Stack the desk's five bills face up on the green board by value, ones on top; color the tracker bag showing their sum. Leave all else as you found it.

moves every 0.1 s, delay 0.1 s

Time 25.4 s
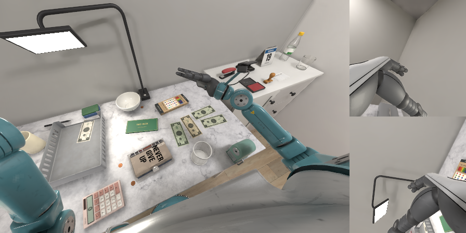C551 R511559351409458498478545587096t515488623i521606624m504606625e604594279 L378538297437519575575541552096t515512623i521394624m504394625e424604239 E480552

R501474499467493540500e496502501
R504478503463491543500e496502502
R507485507459490546500e496502502
R510494511455489548500e496502502
R510504513453489549500e496503501
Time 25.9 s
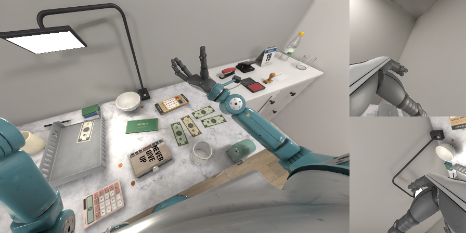C551 R514547354461415535426552543096t515488623i521606624m504606625e602595280 L378538297437519575575541552096t515512623i521394624m504394625e424604239 E480552

R509515514451488550500e496502502
R506527514449489550500e496502502
R503538511449491550500e496502502
R499546506449493549500e496502502
R496552499449496547500e496501502
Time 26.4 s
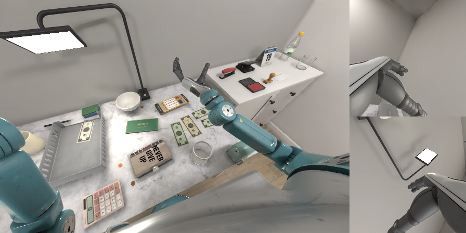C551 R519562363509469594401485505096t515488623i521606624m504606625e600596281 L378538297437519575575541552096t515512623i521394624m504394625e424604239 E480552

R492555492450499544500e497501502
R490556485452502540500e497501502
R490555480455504535500e497501502
R490551475458507531500e498501502
R491546471461509526500e497501502
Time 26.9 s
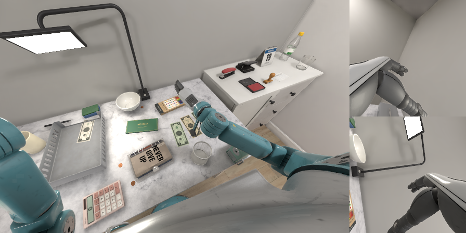C551 R515594356501558581434439544096t515488623i521606624m504606625e598597281 L378539297437519575575541552096t515512623i521394624m504394625e424604238 E480552

R493540470465510521500e497501502
R495534471470510517500e498501502
R496528474475510513500e498501502
R497522477480508509500e498500502
R498516482484507507500e499500501
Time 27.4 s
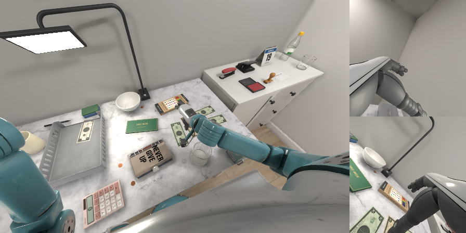C551 R511614339486591539464459584096t515488623i521606624m504606625e596598282 L378538297437519575575541552096t515512623i521394624m504394625e424604239 E480552

R500510488489505504500e499500501
R500505493e499500501
R500502497498501500500
hold
hold
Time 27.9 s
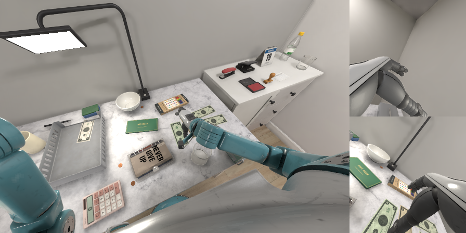C551 R511619334484595527471469591096t515488623i521606624m504606625e596598282 L378538297437519575575541552096t515512623i521394624m504394625e424604239 E480552

R498508503497500497500
R495517505493500493500
R493526507489500489500
R493532507487500486500
R494535506489500488500
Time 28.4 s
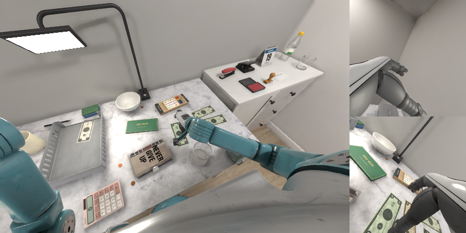C551 R509627336495599516469484594096t515488623i521606624m504606625e590599285 L378538297437519575575541552096t515512623i521394624m504394625e424604239 E480552

R495534505492500491500
R497528502495500495500
R499520501498500498500
R500511500
R500504500500500500500
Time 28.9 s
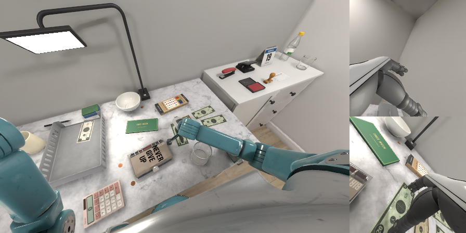C551 R508642337507600505468498595096t515488623i521606624m504606625e582602287 L378538297437519575575541552096t515512623i521394624m504394625e424604239 E480552

hold
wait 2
R500502500
R500504500
R500506500e501499502
R500506500
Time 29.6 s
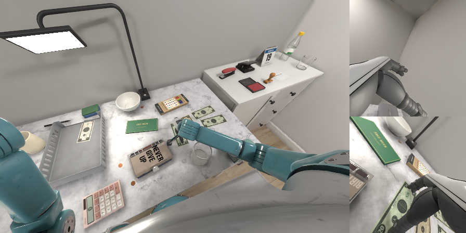C551 R508643337507600505468498595096t515488623i521606624m504606625e582602287 L378538297437519575575541552096t515512623i521394624m504394625e424604239 E480552

R500505500
R500500500
hold
hold
hold
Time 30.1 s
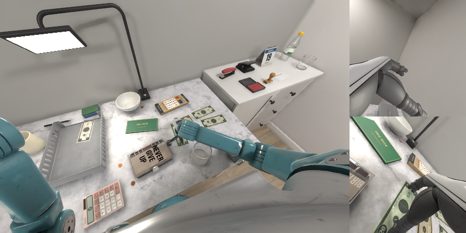C551 R508644337507600504468498595096t515487623i521606624m504606625e582602287 L378538297437519575575541552096t515512623i521394624m504394625e424604239 E480552

hold
Rt501501500
Rt501503501i500498501m500497500
R501501499t500509502i500492501m500491500
R501502499500501499500t500514502i500489501m500488500
R501502499t500516501i500487500m500488500
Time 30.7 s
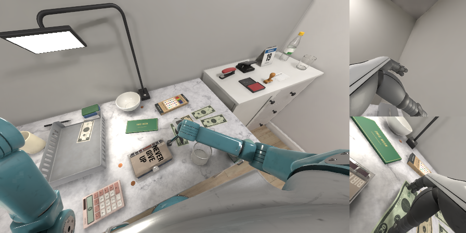C551 R508643337507600504468498595095t515490624i521600625m504601625e582602287 L378538297437519575575541552096t515512623i521394624m504394625e424604239 E480552

Rt500514500i500488500m500488500
R500502500t501512500i500488500m500488500
Rt501514500i500487500m500488500
R500501500t501505500i500497500m500497500
R501500499t501506500i500499500
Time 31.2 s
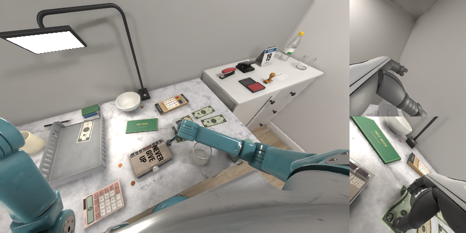C551 R508643337508600504469498595061t514507624i521583625m504582625e581602288 L378538297437519575575541552096t515512623i521394624m504394625e424604239 E480552

R501499500t501505500i500499500m500501500
hold
R500498500m500499500
R499497500t500502500i500498500m500498500
Rt500502500
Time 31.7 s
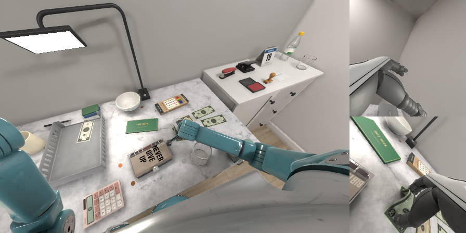C551 R508642336508600504469499595054t515513624i521582625m504582625e582602288 L378538297437519575575541552096t515512623i521394624m504394625e424604239 E480552

R500498500t500502500m500498500
R500497500t500502500i500499500m500498500
R500497500t500502500i500498500
hold
R500499500t500502500m500499500
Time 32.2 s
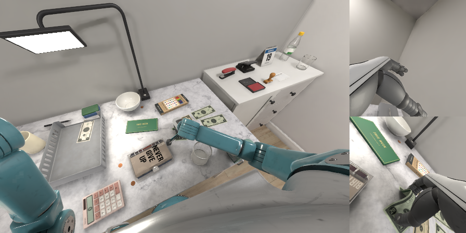C551 R508641336508600504469498595050t515515624i521580625m504580625e581602288 L378538297437519575575541552096t515512623i521394624m504394625e424604239 E480552

R500499500i500499500m500498500
R500498500t500502500i500499500
Ri500498500
R500498500m500499500
R500493500t500502500m500499500
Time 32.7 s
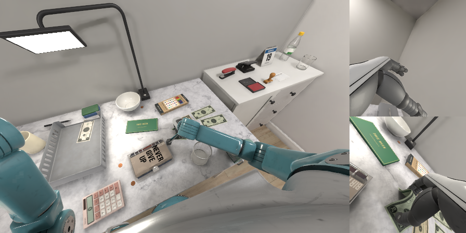C551 R508640336508600504469498595046t515517624i521578625m504578625e581602288 L378538297437519575575541552096t515512623i521394624m504394625e424604239 E480552

R500486500501500501500i500499500
R501477499504500505500i500499500m500499500
R502471499508500509500t500501500i500498500m500498500
R502470498512499512500
R502473498513499514500
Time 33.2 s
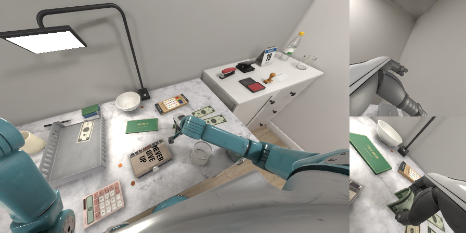C551 R508628336496599515469485594042t515519624i521576625m504576625e587600286 L378538297437519575575541552096t515512623i521394624m504394625e424604239 E480552

R502479498511499512500
R501486499508499508500
R500493500505500504500e508497498
R500498500e504498501
Re501499500
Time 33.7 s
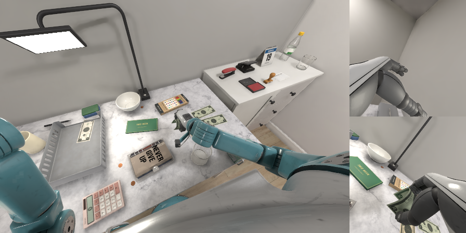C551 R508621336483595528471469591042t515519624i521575625m504576625e593599283 L378538297437519575575541552096t515512623i521394624m504394625e424604239 E480552

hold
R499500500500499500500
R493501502501495499500
R485501504502490498500
R475500505503483497500
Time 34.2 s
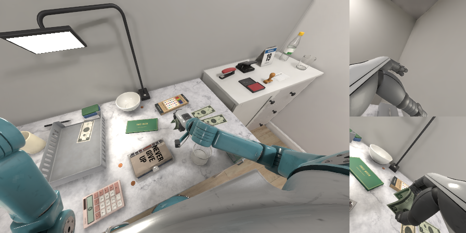C551 R506622337483595528467468589042t515519624i521575625m504576625e593599284 L378538297437519575575541552096t515512623i521394624m504394625e424604239 E480552

R468500507505477495500
R463500509506473495500
R460500509506471495500
R459500509506471494500
R459500509506471494500
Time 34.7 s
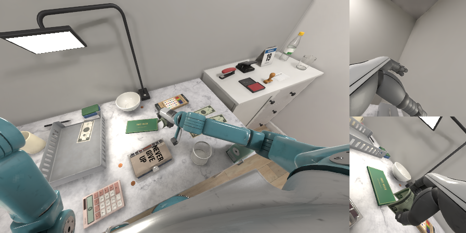C551 R488622341479594528429466562042t515519624i521575625m504576625e587595295 L378538297437519575575541552096t515512623i521394624m504394625e424604239 E480552

R459500509505471495500
R459501509505470495500
R459500509506470495500
R459501510506471494500
R462506511503474491500
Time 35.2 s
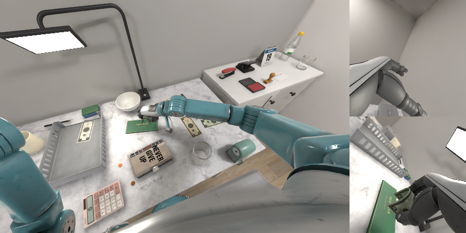C551 R466622345475593526405471513042t515519624i521575625m504576625e573582314 L378538297437519575575541552096t515512623i521394624m504394625e424604239 E480552

R466512511499477488500e445473518
R477519507493485484500
R488526502488494483500
R497526501490499487500
R500522500495500492500t500499500i500501500
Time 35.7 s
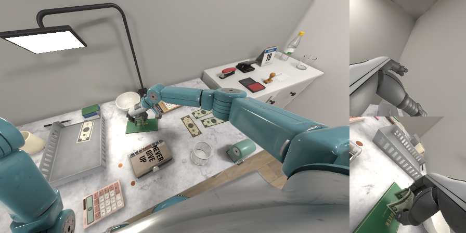C551 R454632348493599511401494487042t515519624i521575625m504576625e547570321 L378538297437519575575541552096t515512623i521394624m504394625e424604239 E480552

R500515500t500492501i500508501m500507501
R500508500t500479501i500519501m500521501
R500505500t500472499i500527499m500527500
R501504500t500477498m500523499
R500504500i500511498
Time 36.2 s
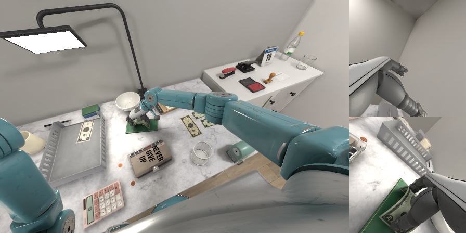C551 R454638348497600509401499487088t515496625i521599626m504599626e540571318 L378538297437519575575541552096t515512623i521394624m504394625e424604239 E480552

R500504501
R500503500
R500502500
R500502500
R500502500
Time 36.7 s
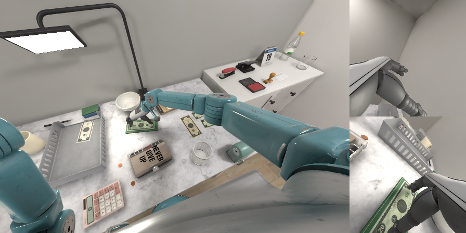C551 R454639348498600509401499487096t515488623i521604625m504607625e539572318 L378538297437519575575541552096t515512623i521394624m504394625e424604239 E480552

R500502500
R500502500
hold
R500501500
hold
R500499500
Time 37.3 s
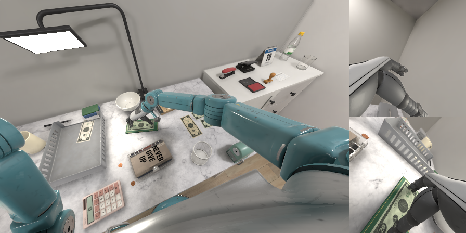C551 R454640348497600509401499487096t515488623i521604625m504607625e539573317 L378538297437519575575541552096t515512623i521394624m504394625e424604239 E480552

R499498500
R500496500
R500488500
R501479500501500502500
R502469500505500508500
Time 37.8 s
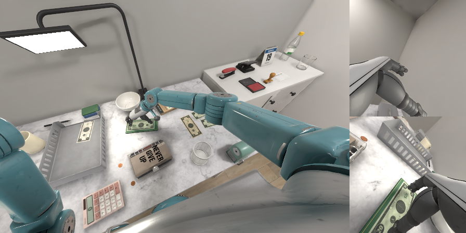C551 R454637348497600509401498487096t515488623i521604625m504607625e540572318 L378538297437519575575541552096t515512623i521394624m504394625e424604239 E480552

R505465499510501515500
R519468498511507518500
R534476496508514516500
R547487496502521512500
R553496497498525507500
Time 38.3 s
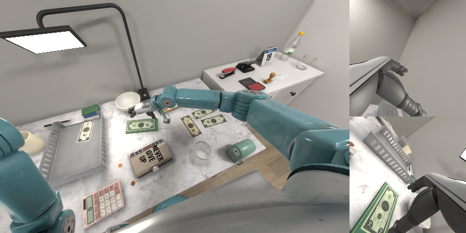C551 R463621348476593526403475499096t515488623i521604625m504607625e564572321 L378538297437519575575541552096t515512623i521394624m504394625e424604239 E480552

R557501499496527505500
R558501500496527505500
R558501499496527504500
R557501499496527504500
R557501499496528504500
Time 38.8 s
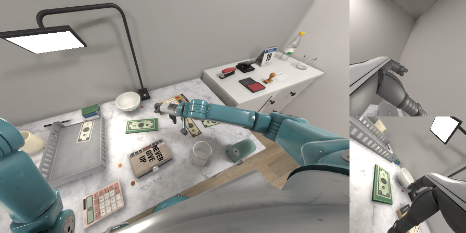C551 R493621347480593530417468546096t515488623i521604625m504607625e592582306 L378538297437519575575541552096t515512623i521394624m504394625e424604239 E480552

R557502499496527504500e534498471
R554502499496526504500
R549502499496524503500
R537501499497518502500
R525501500498512501500
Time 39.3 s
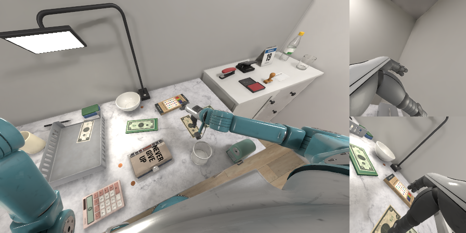C551 R522621347488594531449467579096t515488623i521604625m504607625e609582291 L378538297437519575575541552096t515512623i521394624m504394625e424604239 E480552

R513501500499506501500
hold
hold
hold
hold
R499511503494501496500
